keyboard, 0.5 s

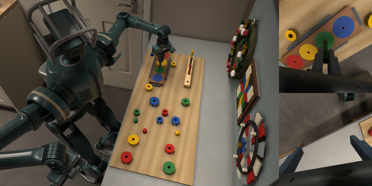R -257 881 300, 0 100 0, 47 0 88, 110. L 137 994 1072, 0 100 0, -89 0 -45, 11. Base. Camera 1121, 0 78 63, 100 0 0

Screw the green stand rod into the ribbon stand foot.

L> f4 w4 x11
